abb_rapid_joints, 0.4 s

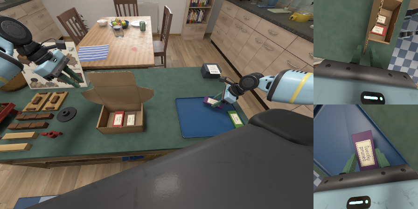R joints 96 87 -94 101 96 -48 -35, 439 -489 67, 26 23 -94, 69 -72 2, 54. L joints 110 28 -67 60 94 -97 -73, 633 194 258, -7 -34 -94, -97 26 -3, 25. Torso joints 402. Base. Head -19 54. Camera 185 -24 577, 56 -19 -81, -32 -95 0
T_ROB_R: MoveAbsJ [95.8,86.7,-94.1,100.8,95.6,-47.5,-35.2], vmax, fine, tool0;
T_ROB_R: g_MoveTo 54.2;
T_ROB_L: MoveAbsJ [110.1,28.2,-66.8,60.1,94.0,-96.9,-72.9], vmax, fine, tool0;
T_ROB_L: g_MoveTo 25.0;
Set_torso [401.5];
Set_base [0.0,0.0,0.0];
Set_head [-18.9,53.9];

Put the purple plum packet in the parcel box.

T_ROB_R: MoveAbsJ [98.8,81.8,-95.3,115.7,74.6,-49.3,5.5], vmax, fine, tool0;
T_ROB_R: g_MoveTo 45.0;
T_ROB_L: MoveAbsJ [110.2,28.2,-66.8,60.2,94.1,-97.0,-72.9], vmax, fine, tool0;
Set_base [-0.1,-0.2,0.0];
Set_head [-18.8,53.9];
